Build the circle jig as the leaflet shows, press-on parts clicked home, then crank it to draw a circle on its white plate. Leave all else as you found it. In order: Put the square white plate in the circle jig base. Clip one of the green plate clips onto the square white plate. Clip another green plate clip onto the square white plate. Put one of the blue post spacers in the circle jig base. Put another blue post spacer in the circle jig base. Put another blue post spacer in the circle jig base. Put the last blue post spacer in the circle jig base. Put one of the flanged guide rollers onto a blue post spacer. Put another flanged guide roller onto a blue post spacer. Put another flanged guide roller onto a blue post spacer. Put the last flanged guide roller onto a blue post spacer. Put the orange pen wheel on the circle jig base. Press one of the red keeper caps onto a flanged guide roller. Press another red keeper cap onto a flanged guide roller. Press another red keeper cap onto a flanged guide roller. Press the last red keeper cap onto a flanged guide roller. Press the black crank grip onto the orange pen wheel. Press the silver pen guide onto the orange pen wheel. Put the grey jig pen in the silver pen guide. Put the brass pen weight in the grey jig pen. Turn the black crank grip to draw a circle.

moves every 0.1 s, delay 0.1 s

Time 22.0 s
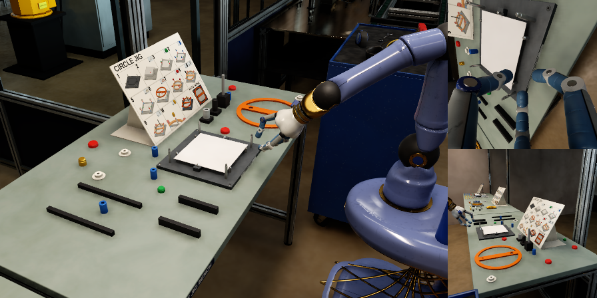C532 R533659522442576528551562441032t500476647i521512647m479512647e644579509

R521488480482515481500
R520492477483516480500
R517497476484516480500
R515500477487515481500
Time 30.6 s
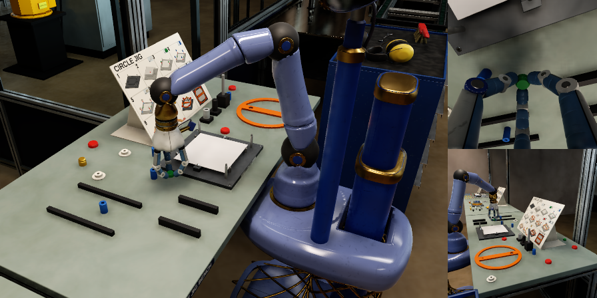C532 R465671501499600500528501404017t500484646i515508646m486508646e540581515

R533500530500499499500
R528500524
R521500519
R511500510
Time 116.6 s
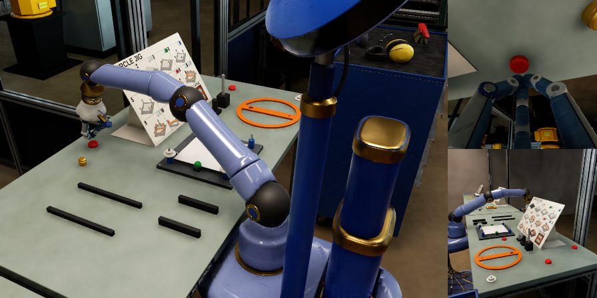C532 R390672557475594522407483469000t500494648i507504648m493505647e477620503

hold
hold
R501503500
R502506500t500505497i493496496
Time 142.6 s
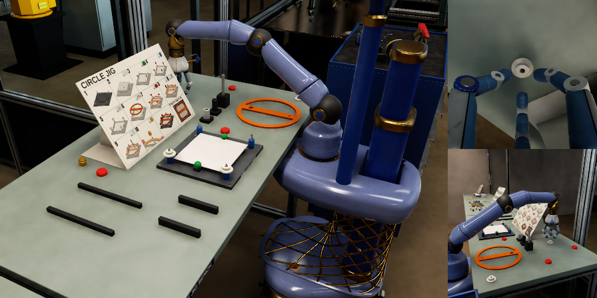C532 R457672645500600500500500400036t500474646i523513646m477513647e534615619

hold
hold
R502510500
R503521501
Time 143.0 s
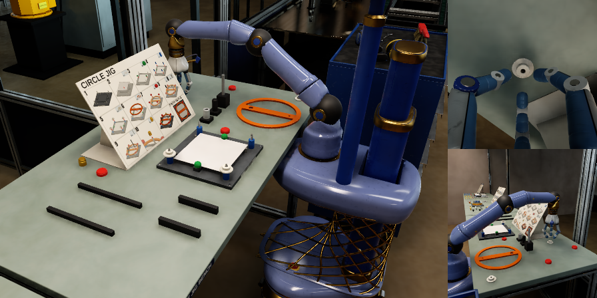C532 R457673645500600500500500400036t500474646i523513646m477513647e534615619

R502521501
R501516500
R501509500
R500503500
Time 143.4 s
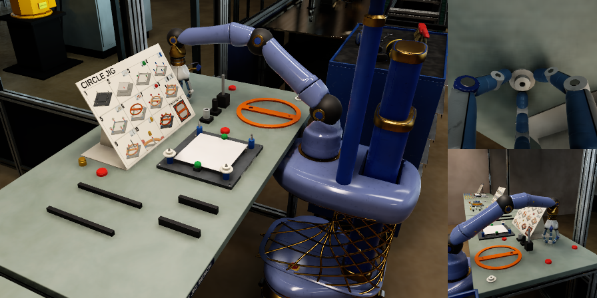C532 R458681645500600500500500400036t500474646i523513646m478513646e535615620

hold
Rt500502500i498499500m502499500
Rt500508500i493496500m507496500
Rt500511500i490495500m509495500
Rt500502499i496498498m504498498
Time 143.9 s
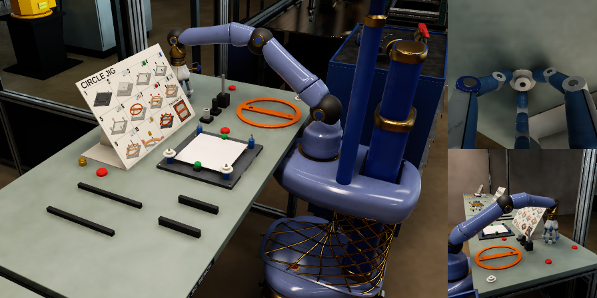C532 R458681645499600500500500400031t500477647i521512646m480512647e535614620

Rt500501498i496498497m505497497
Rt500506498i491495496m510494496
Rt500507498i489495496m511494496
Rt500508498i488494496m512493496
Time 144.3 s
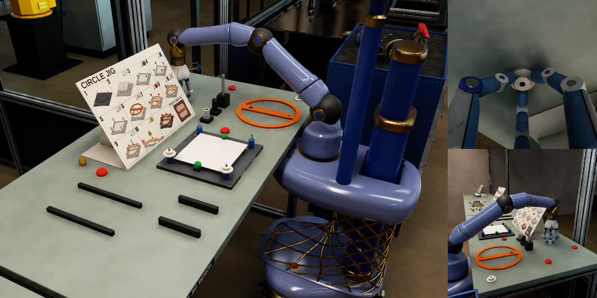C532 R458681645499600500500500400025t500481645i519510646m482510646e535614620

Rt500508497i487493495m513493495
R501502501t500509496i486493494m514492494
R503494500t500510496i485492493m515491493
R506485498t500511495i484491492m516491492
R514476493t500512495i483491492m518490491
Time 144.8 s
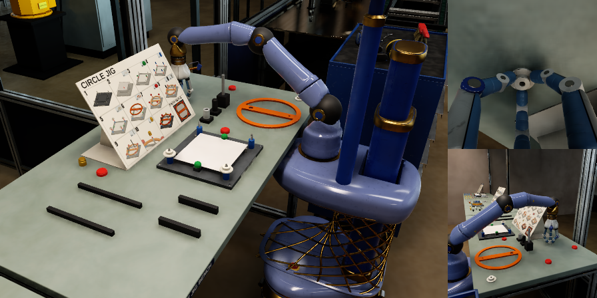C532 R459679645500600500500500400025t500481646i518510646m481510647e536614620

R523473489t500513494i482490491m519490490
R530469487t500514494i481490490m520489489
R532466486t500515493i480489489m521489488
R534464484i479488488m522488488
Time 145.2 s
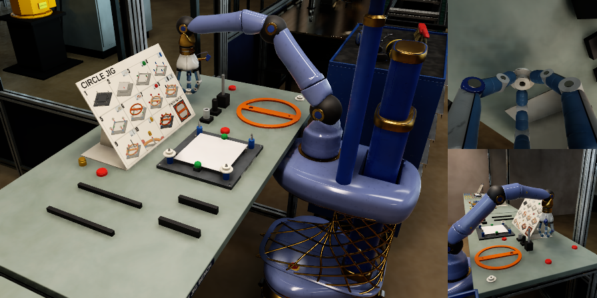C532 R469667640499600501500501400024t500481646i518510647m481510647e545603617

R535464484t500516492i478487487m523488486
R535464484
R534465484t500518491i477486485m525487484
R534465484i476486485m526486484
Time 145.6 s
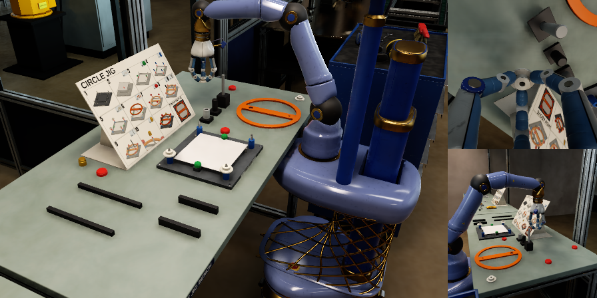C532 R484651633499600501500501400024t500481646i518511647m481510647e560590608

R534464484t500519490i475485484m527486483
R535464484t500520490i474485483m528485482
R533466482t500521489i473484482m528485481
R526475473
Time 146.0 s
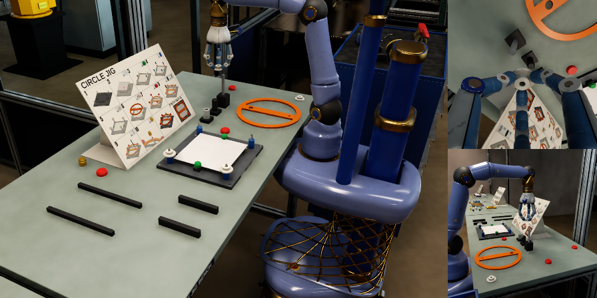C532 R499636626499600501500501400024t500481646i518511647m481510647e574582597

R517486463
R501503460
R487518460
R480526462
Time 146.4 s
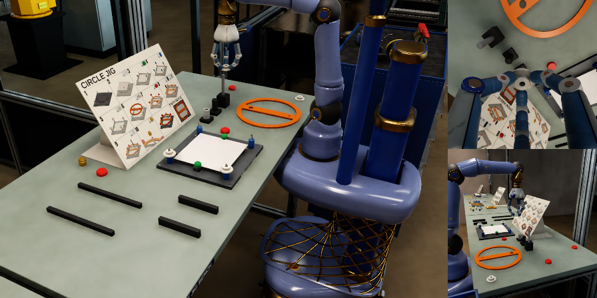C532 R503633610499600501500501400024t500481646i518511647m481510647e581580587

R479527462
R479527462
R478528463500499501500
R478528463
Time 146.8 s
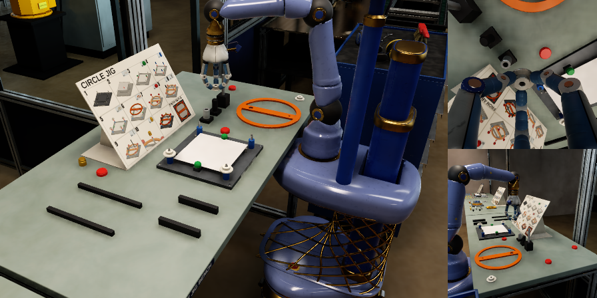C532 R494646593500600501500501400024t500481646i517511647m481509647e576581589

R479527463
R480525466
R482522469e475509507
R485519474
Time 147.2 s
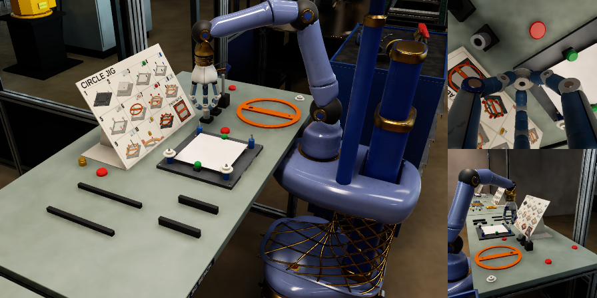C532 R485657578500600501501501400024t500481646i517511647m481509647e565584591

R488515480
R494508489
R498502497
hold
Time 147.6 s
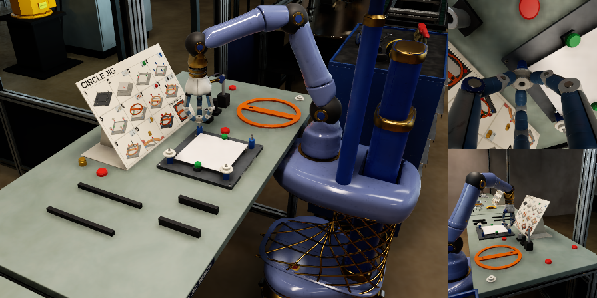C532 R481663570500600501501501400024t500481646i517511647m480509647e558587593

hold
R500501500
R500502500
R500503500
R501504500
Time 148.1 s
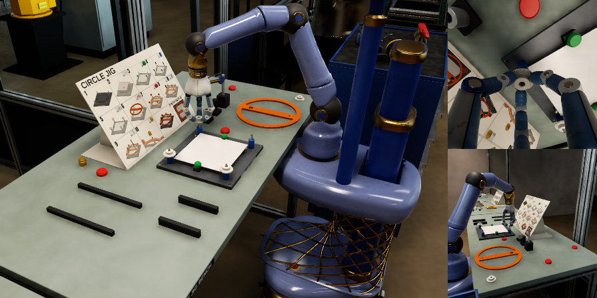C532 R481663570499600500501501400024t500481646i517511647m480509647e558587593

R501506501
R500507501
R499509500
R500510500t500510495i487492491m515493491
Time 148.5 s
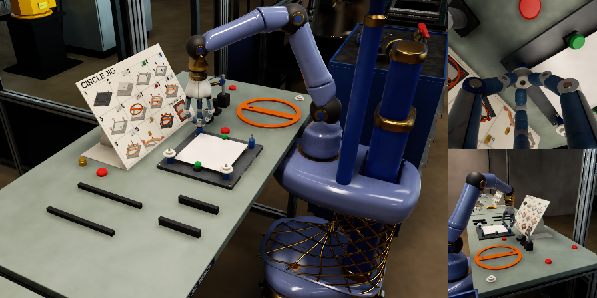C532 R481666571499600500501500400000t500492641i505504640m494502640e557587593

R500509500
R500509501t500491505i510506508m493507506
R500509501t500495503i505503505m498504503
Rt500495503i506503506m498504503
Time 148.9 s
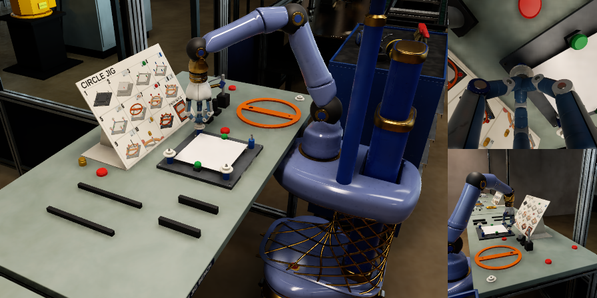C532 R481667570499600501501501400000t500492642i504503638m493501641e557587593

Rt500501500i505503506m503500499
Rt500501500i506503507m502500499
R498507501
R498501501
R499495501
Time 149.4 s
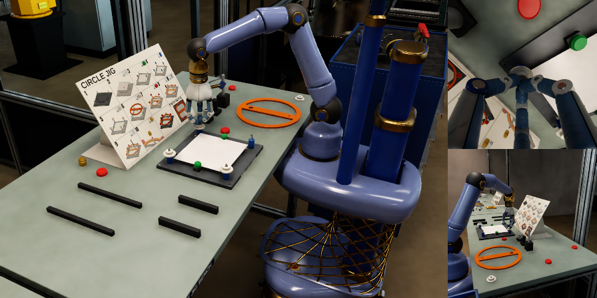C532 R481667570499600501501501400002t500487645i503502637m490505644e557587593

R500489501t500502499i504503505m503499499
R500486500t500503499i501501502m504498499
R500491500t500504499i497498499m505498499
R500497500t500495502i505503503m494503503
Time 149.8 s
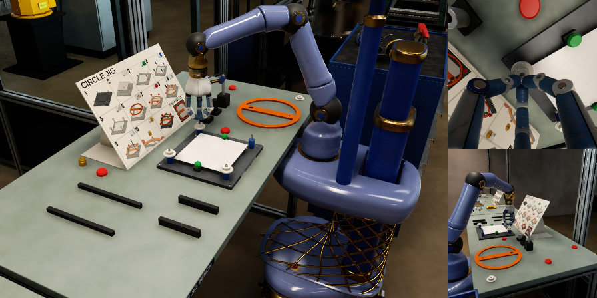C532 R481663570499600500501501400002t500490644i508504643m493504643e558587593

Rt500495503m494504504
hold
hold
R512496509500501500500t500498500i502501501m498501500
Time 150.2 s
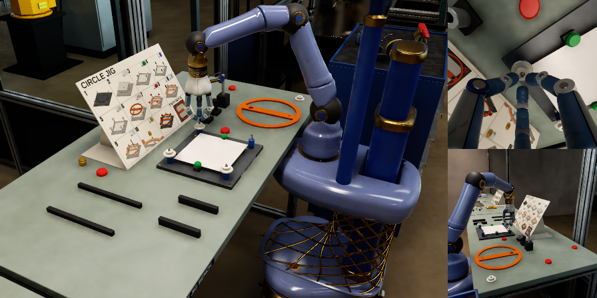C532 R481663570499600501501501400013t500485647i512507646m488507647e558587593

R524493520500503500500t500493500i507504501m494503500
R533496527500504500500t500488500i510506501m490506500
R537502530500505500500t500490500i509505500m491505500
R540504532500506499500
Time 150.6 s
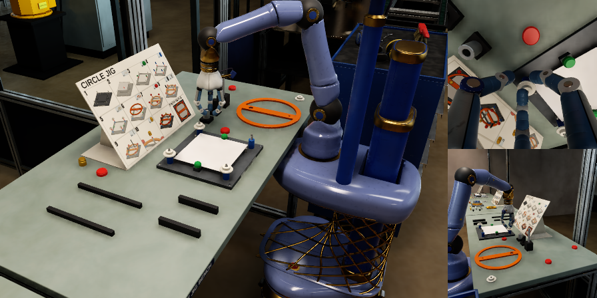C532 R492661579499600500496500400028t500477647i519511647m481511647e569582590

R540504532500506499500
R539505532500505499500
R540505532500505499500
R541504533500505499500
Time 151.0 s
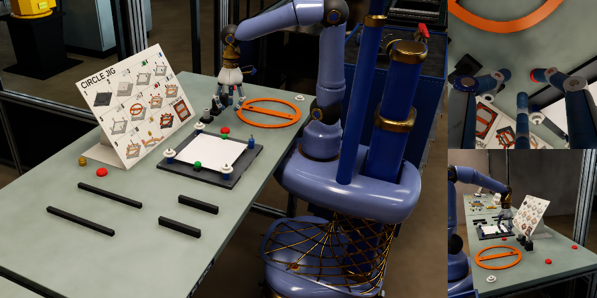C532 R510664594499600500487500401036t500473646i523513646m477513647e586579580

R540504533501505499500
R540505533501506499500
R540505533501506499500
R541505533500505498500
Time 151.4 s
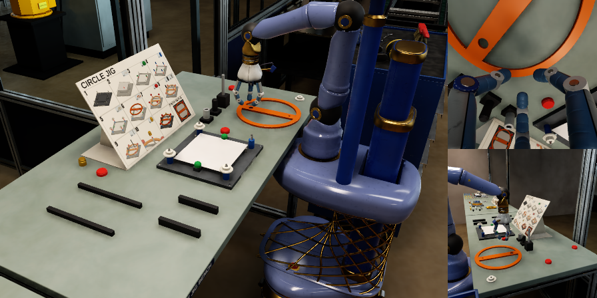C532 R528666608498600500479500402037t500473646i523513646m477513647e595580570

R541505533500505498500
R540505533501506499500
R540504533501506499500
R540504533501505499500e497500499
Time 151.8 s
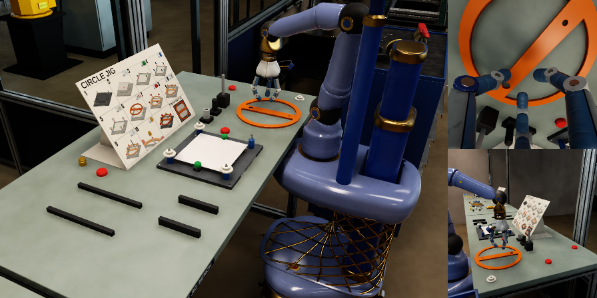C532 R546668622499600500471500404037t500473646i523513646m477513647e599580566

R540505533501505498500e495499502
R541505533501505498500e494499508
R540505533500505499500
R539504532501505499500
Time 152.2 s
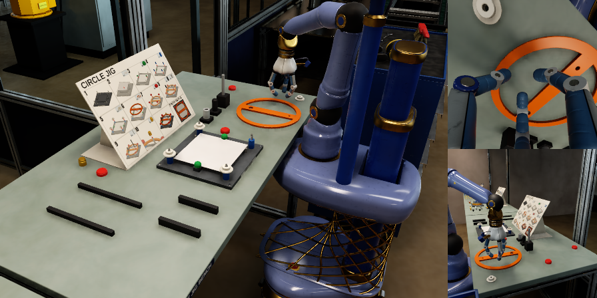C532 R564670636499600500463499407037t500473646i523513646m477513647e598580567

R537504531501505498500
R533504528501505498500
R528504524501504499500
R517502514
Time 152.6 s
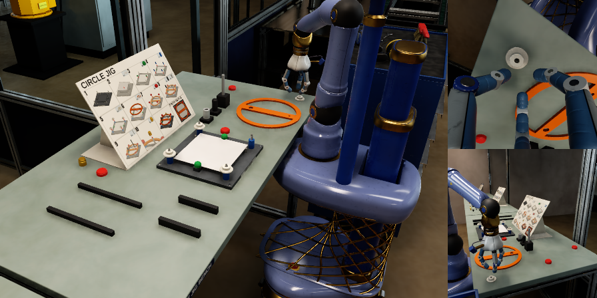C532 R579672649499600500456500410037t500473646i523513646m477513647e596579574

hold
hold
R500500500500500499500
R500502500
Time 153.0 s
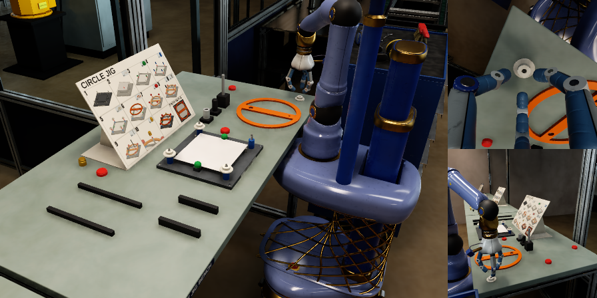C532 R582672651500600501455501410037t500473646i523513646m477513647e595579577

R501511499
R502520498
R502520498
R501516499
